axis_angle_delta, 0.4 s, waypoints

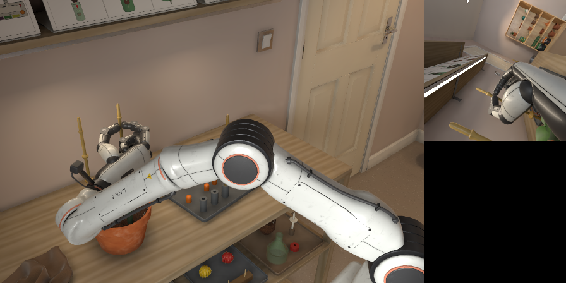R 763 143 343, 87 -42 25, -43 -90 2, 0, tips 24 53 155, 27 76 157, 9 64 89, -15 60 80, -31 59 73. Camera -91 653 887, 61 -60 -52, -70 -71 1

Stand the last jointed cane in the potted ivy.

position: 0.0 0.0 0.0; gripper: 1.2; thumb: 0.0 -1.2 0.1; index: -0.2 1.5 0.0; middle: 0.0 -0.1 0.8; ring: 0.0 -0.2 0.6; little: 0.1 -0.3 0.6
